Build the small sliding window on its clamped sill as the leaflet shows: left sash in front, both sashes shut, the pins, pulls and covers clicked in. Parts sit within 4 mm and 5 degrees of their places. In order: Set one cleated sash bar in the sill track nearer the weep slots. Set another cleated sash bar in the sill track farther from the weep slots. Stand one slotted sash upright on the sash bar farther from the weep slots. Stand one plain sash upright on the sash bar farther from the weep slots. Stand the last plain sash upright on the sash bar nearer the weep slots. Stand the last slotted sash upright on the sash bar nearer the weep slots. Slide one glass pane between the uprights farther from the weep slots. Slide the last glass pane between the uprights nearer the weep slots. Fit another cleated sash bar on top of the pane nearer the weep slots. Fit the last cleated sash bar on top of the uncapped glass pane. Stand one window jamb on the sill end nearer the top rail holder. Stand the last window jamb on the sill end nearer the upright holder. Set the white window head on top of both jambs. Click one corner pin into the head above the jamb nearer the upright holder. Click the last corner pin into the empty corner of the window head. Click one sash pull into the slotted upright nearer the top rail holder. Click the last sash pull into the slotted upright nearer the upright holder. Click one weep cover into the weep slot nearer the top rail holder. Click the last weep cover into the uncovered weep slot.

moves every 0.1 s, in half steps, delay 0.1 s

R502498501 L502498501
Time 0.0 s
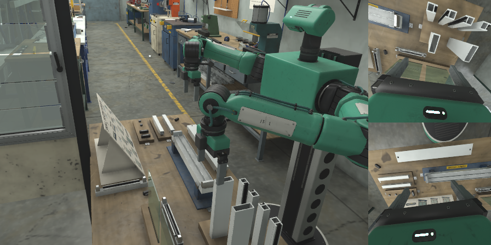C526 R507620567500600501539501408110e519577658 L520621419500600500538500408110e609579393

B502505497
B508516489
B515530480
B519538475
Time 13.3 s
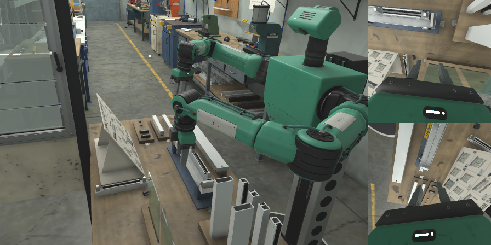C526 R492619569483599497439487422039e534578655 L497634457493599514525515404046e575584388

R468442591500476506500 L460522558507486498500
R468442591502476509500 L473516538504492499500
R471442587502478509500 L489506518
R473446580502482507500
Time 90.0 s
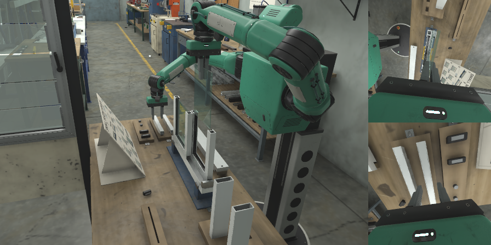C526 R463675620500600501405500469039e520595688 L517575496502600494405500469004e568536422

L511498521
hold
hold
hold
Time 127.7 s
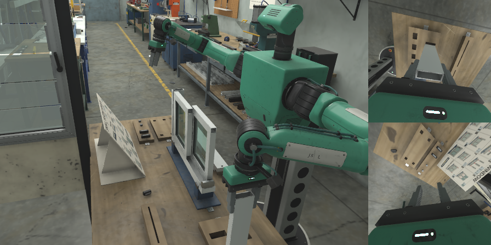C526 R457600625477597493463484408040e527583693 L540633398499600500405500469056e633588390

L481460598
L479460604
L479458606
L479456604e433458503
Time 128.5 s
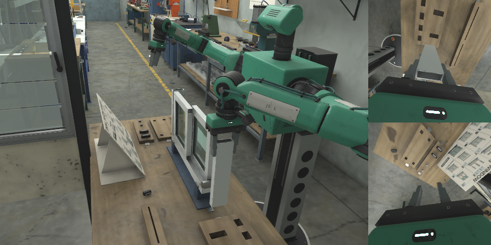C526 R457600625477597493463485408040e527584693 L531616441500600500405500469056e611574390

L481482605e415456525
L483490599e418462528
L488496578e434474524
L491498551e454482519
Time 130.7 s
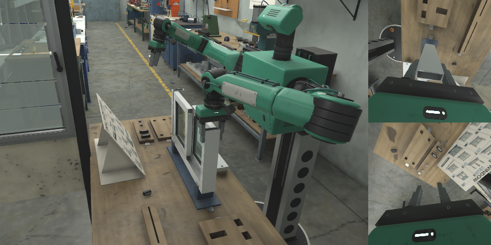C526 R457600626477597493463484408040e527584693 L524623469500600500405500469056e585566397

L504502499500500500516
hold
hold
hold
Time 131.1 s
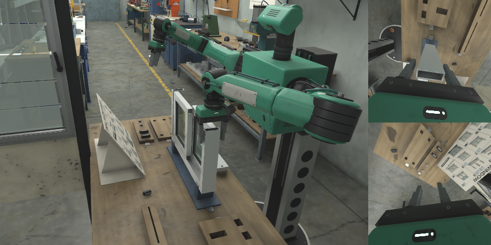C526 R457600626477597493463484408040e527584693 L525623469500600500405500469072e585566397

hold
hold
hold
hold
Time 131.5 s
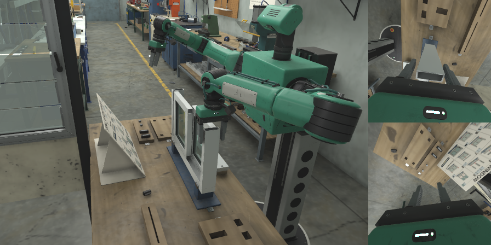C526 R457600626477597493463484408040e527584693 L525623469500600500405500469072e585566397

L502500499
hold
hold
L502498499
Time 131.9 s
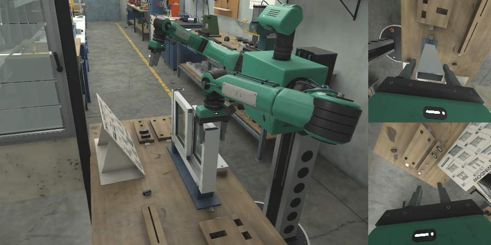C526 R457600626477597493463484408040e527584693 L525623468500600500405500469072e585566397

hold
hold
hold
hold
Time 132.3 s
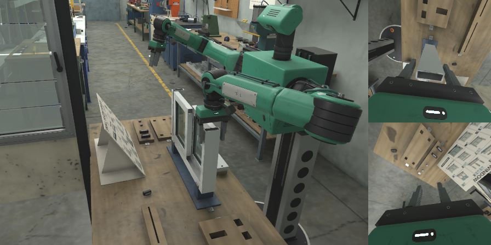C526 R457600626477597493463484408040e527584693 L525623468500600500405500469072e585566397

hold
hold
hold
R515514491494502498500 L502480499
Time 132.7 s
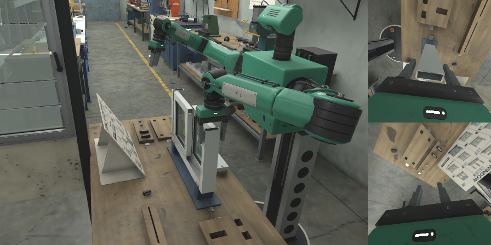C526 R457600626477597493463484408040e527584693 L525623468500600500405500469072e585566397

R527532482489506495536 L502458499e503482505
R544552472484512492500 L502442501e504472507
R555566463478516488500 L502438499
R562578458479518484500 L503448488501496502500
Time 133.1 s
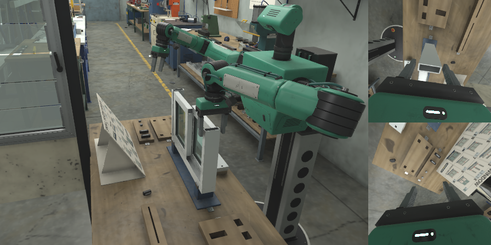C526 R463609621480597485457478413076e530586695 L525614468500600500405500469072e586563398

R562582458482518483500 L503464472501488502500
R565580457486518482500 L502472445500478506500
R567578457489520480500 L504476422500470508500
R572574461491520479500 L505478410501466511500e570520479
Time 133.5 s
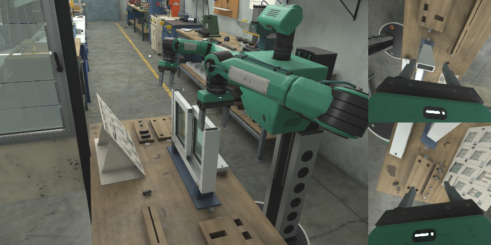C526 R476626612489596476443474422076e537590698 L525607460496600500409497458072e592562396

R577572464491520477500 L506480406501466511500e569524481
R579568465494522476500 L506480404499466510500e564526484
R580568463498522477500 L506484404499464510500e559528487
R579566459504522476500 L504488404499464510500e554528489
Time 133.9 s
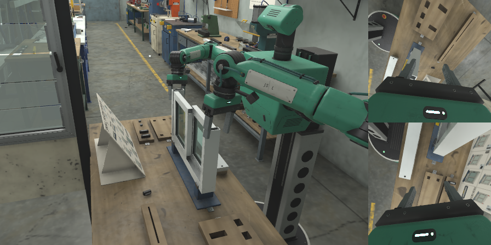C526 R492642605501596472427481434076e540592700 L525602440489599499423491437072e607567392

R578566456510522478500 L507490403501464511500e551528493
R570566452518522480500 L509492403501464511500
R567564449523520483500e409508452 L511494404499464510500
R564564444525520490500e393510429 L511496410500466508500
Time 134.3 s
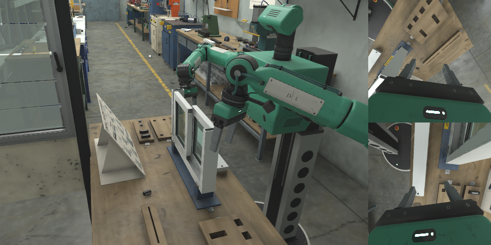C526 R508656595512597480416499446076e531594696 L527601420482598497443487419072e619574390

R561562439526520496500e383514410 L513496419500470508500
R556558434524518504500 L512496437500478506500
R552550429520518509500 L509496457498484506500
R548542428513516514500 L505498481
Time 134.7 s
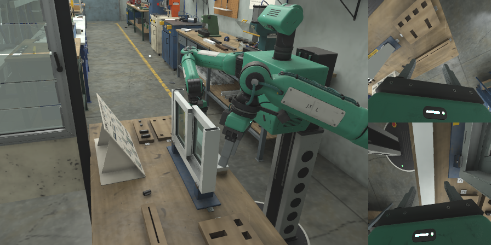C526 R520669581510599496409508459076e507597678 L529600404478597494461485409072e626579390

R541534430508514517500
R533524445503512513500 L503496503500500500500
R523514460500510508500
R513504483
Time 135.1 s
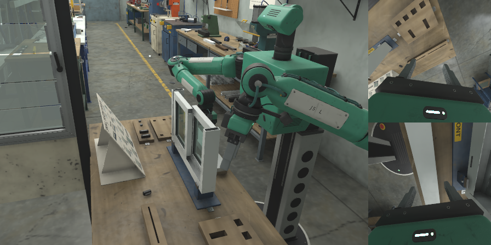C526 R528676567501600501405501468076e490606652 L529600402477597493463484408072e628579390

R505500497499502502500
L501498504
hold
hold
hold
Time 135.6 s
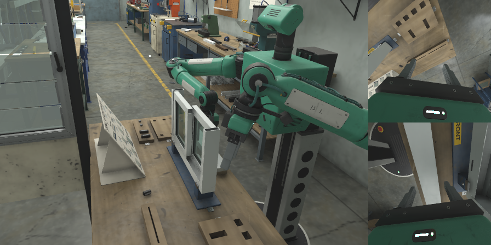C526 R528676566499600501405499469076e488608648 L529600402477597492463484408072e628580390

R499500504 L501496504
R498500506 L500496506
R498500506
Re499490498
hold
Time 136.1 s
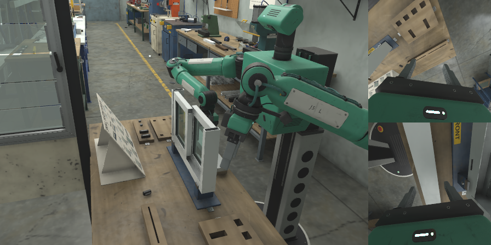C526 R528676566499600501405499469076e489607649 L529600402477597492463484408072e627579390

hold
R504514501
R504530501500498500500
R503542503
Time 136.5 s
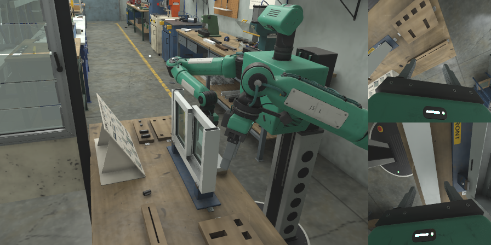C526 R528677566499600501405499469076e488607648 L529600402477597493463484408072e627579390

R501544502
R502542501
R501532502
R501518502
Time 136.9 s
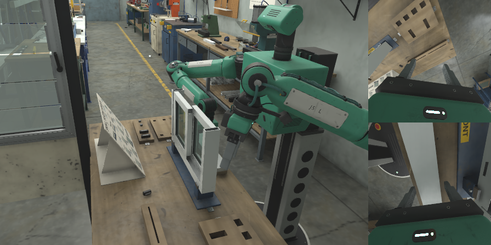C526 R528687566499600501405500469076e489613648 L529600402477597493463484408072e627579390

hold
hold
R502498501500500500470
hold
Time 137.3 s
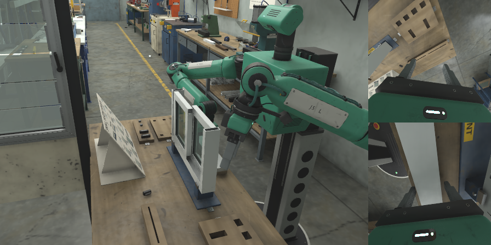C526 R528689566499600501405500468076e490614648 L529600402477597493463484408072e627579390

hold
hold
hold
hold
R501480502
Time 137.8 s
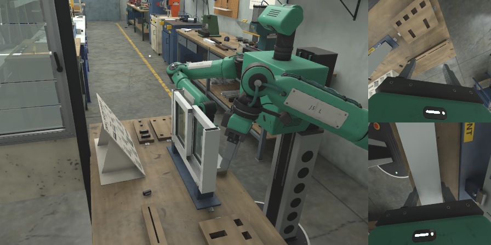C526 R528689566499600501405500468056e489614647 L529600402477597493463484408072e627579390

R499460502
R499444496
R499436487
R492426467e478456465
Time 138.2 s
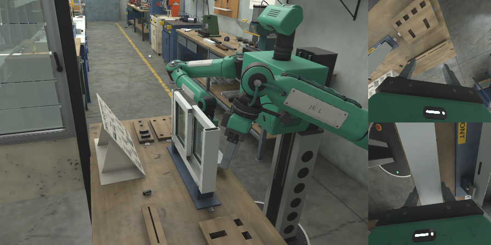C526 R528681566499600501405500469056e489611647 L529600403477597492463484408072e627579390

R486418449e472450447 L501498502
R485408445e473440443
R488400449
R494396459
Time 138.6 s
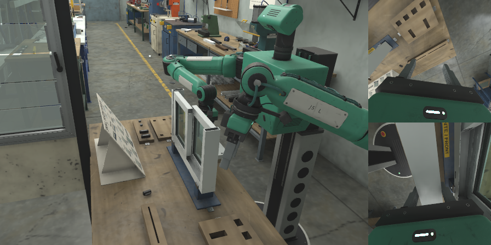C526 R525663555499600501405500469056e484601638 L529600402477597493463484408072e627579390

R498392468
R502392476
R503390480e499432479
R503390482e503430480
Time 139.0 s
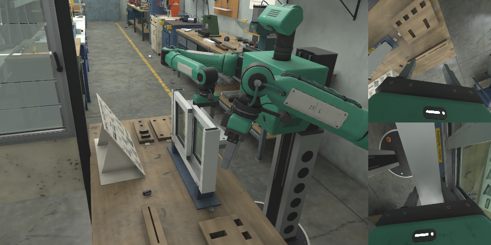C526 R525641548499600501405500469056e481587630 L529600403477597492463484408072e627579390

R503390482e507430481
R501390480
R498392477499500502500
R490400466
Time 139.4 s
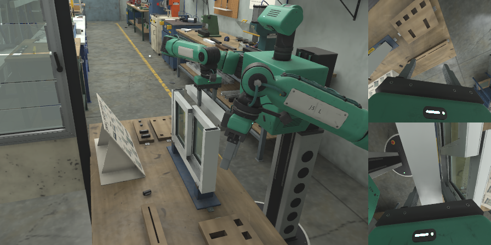C526 R524618544499600501405499469056e482572626 L529600403477597493463484408072e627580390

R481412456
R468434442
R457458433
R450486429
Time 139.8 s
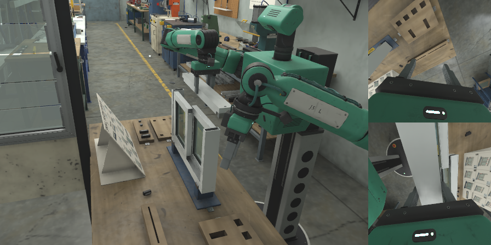C526 R519602533499600502405499469056e484563617 L529600403477597492463484408072e627579390

R447504433e497506450
R458514448e496510462
R472514466e497510472
R487508486e498508485
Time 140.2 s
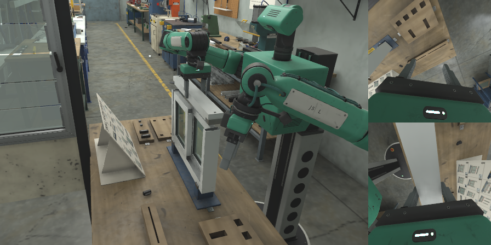C526 R509603520499600502405499469056e483563607 L529600402477597493463484408072e627579390

R496502499e499504496
Re501500498
hold
R501498502
R502504501
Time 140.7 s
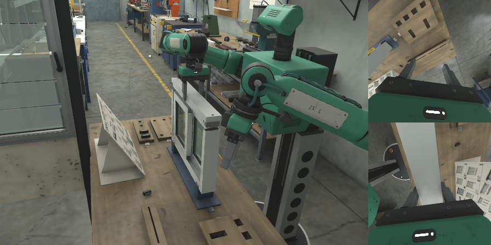C526 R508604518498600501405499469056e483564605 L529600403477597493463484408072e627580390

R504512501
R503518503
R503520505
R501518504
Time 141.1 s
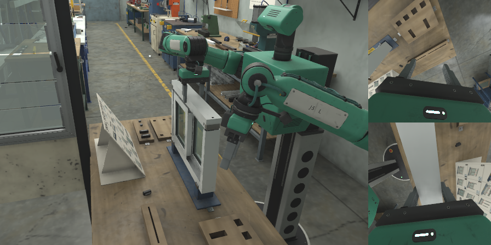C526 R508607518498600501405499469056e482566605 L529600402477597493463484408072e627579390

R501518502
R501518502
R501516502
R501508502498500499500
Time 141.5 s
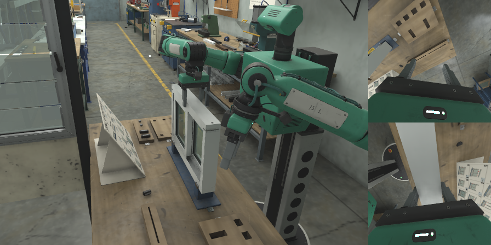C526 R508612518498600501405499469056e482568605 L529600403477597493463484408072e627579390

hold
hold
R501504502500500500518
hold
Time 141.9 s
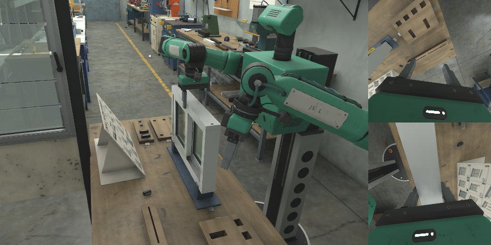C526 R508613518499600501405499469056e481569606 L529600403477597493463484408072e627579390

hold
hold
hold
hold
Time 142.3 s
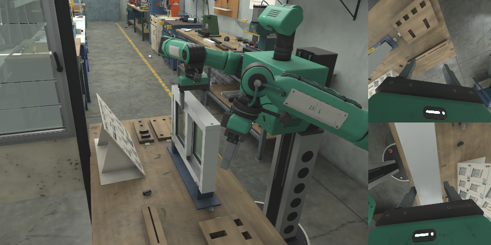C526 R508614518499600501405500469074e481570605 L529600403477597493463484408072e627579390

hold
hold
hold
R501478502
R501458504
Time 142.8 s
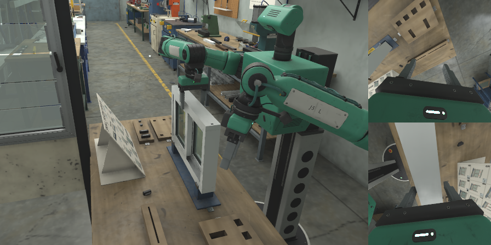C526 R508613518499600501405500469074e481570606 L529600403477597493463484408072e627579390

R498454506
R489460510
R463466523
R436474539e502494548
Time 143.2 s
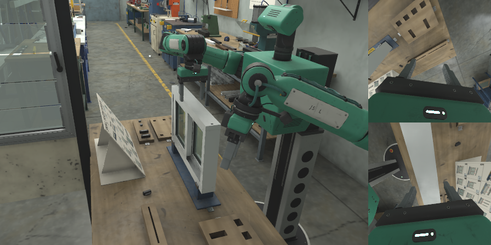C526 R506604519499600501405499469074e482566606 L529600402477597493463484408072e627579390

R416480553e510478565
R408486559e511482567
R413498566e507506570
R419516572499500502460
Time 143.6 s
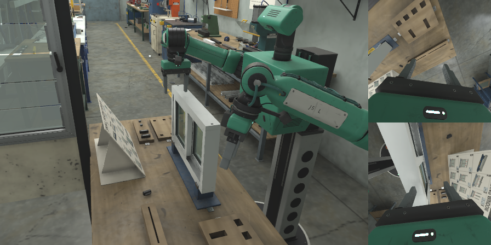C526 R488601530500600501405500469074e484563619 L529600403477597492463484408072e627580390

R428534576499500502460
R436548580500500500471
R446558581
R454564581
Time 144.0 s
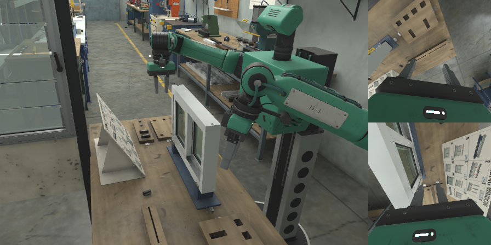C526 R473609546500600501405500469032e485570634 L529600403477597493463484408072e627579390

R460568581
R463570579e522538568
R465572580e525536564
R467572580e527538563
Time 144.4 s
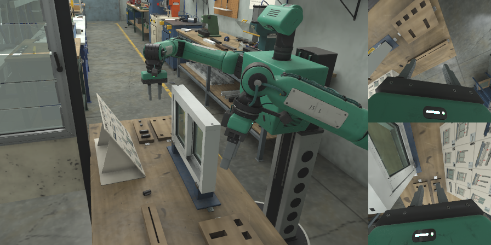C526 R465624563500600501405500469032e489579649 L529600403477597493463484408072e627579390

R467574580e527536555
R467572580
R467572580
R467570580
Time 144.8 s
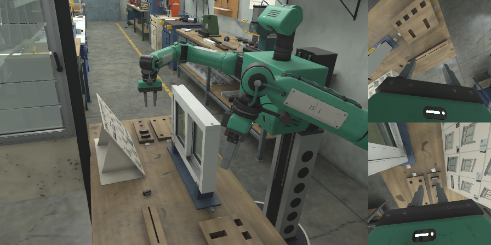C526 R457640579500600501405500469032e495586662 L529600403477597493463484408072e627580390

R467572580
R465570580
R465570580
R467570580e525518529
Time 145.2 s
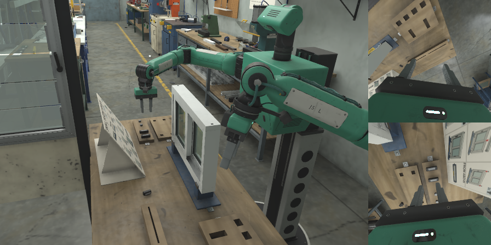C526 R450655596500600501405501469032e502593671 L529600403477597493463484408072e627580390

R467570580e523514524
R465568580
R465566578
R469562572
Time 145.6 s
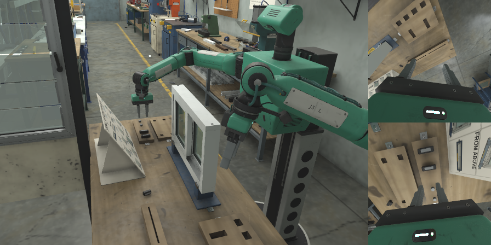C526 R443671613500600501405501469032e506597677 L529600403477597492463484408072e627579390

R477546556
R486530538
R493514519
hold
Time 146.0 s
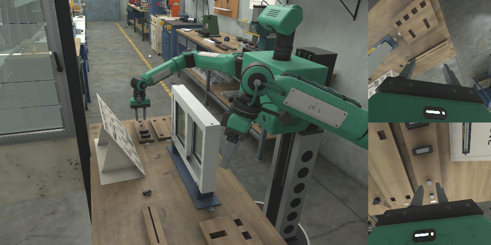C526 R438680624500600501405501469032e508600678 L529600403477597492463484408072e627579390

hold
hold
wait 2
R504496499
hold
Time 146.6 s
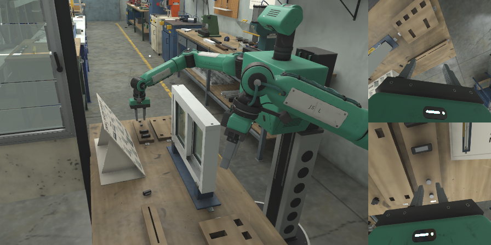C526 R438680624500600501405501469032e509600678 L529600403477597492463484408072e627579390

hold
hold
R502516501
R504534499
